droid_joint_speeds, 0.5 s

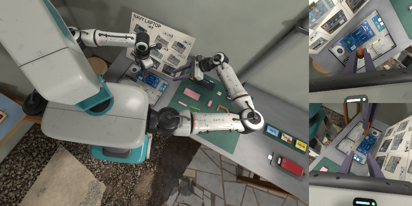R joints 85 86 -91 107 -48 72 -79, 377 -281 175, 0 71 -71, 100 0 0, 44. L joints 93 -4 -91 83 93 -89 34, 396 -96 142, 0 0 -100, -80 -60 0, 20. Torso joints 386. Base. Camera -73 -191 940, 33 1 -95, 12 -99 3

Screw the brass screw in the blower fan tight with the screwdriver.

[0.00, 0.00, 0.00, 0.00, 0.00, 0.00, 0.00, 0.66, 0.04, 0.01, -0.05, 0.02, 0.04, 0.04, 2.25, 0.93, 0.001, 0.000, 0.000, 0.000]
